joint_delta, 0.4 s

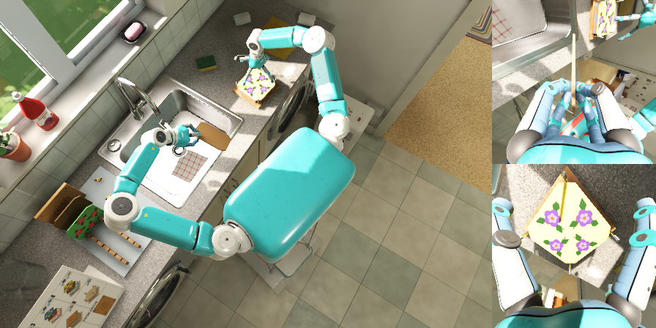R joints 99 62 -122 76 121 -60 105, 534 -401 122, 0 1 -100, 7 -100 -1, 126, tips 0 -92 109, 92 0 110, 0 93 110, -93 0 110. L joints 103 55 -99 102 -34 41 -9, 439 45 254, -10 -69 -72, 70 -56 44, 4, tips 0 8 123, 10 0 123, 0 -10 123, -8 0 122. Torso joints 560. Base. Camera -125 303 1438, 26 -24 -93, -72 -69 -3

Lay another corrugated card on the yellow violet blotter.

R501503500503499501500500t500500501i500500500m500500500r500500500 L501500500500500500500496t501484489i476500484m503523485r521500485 B500500496
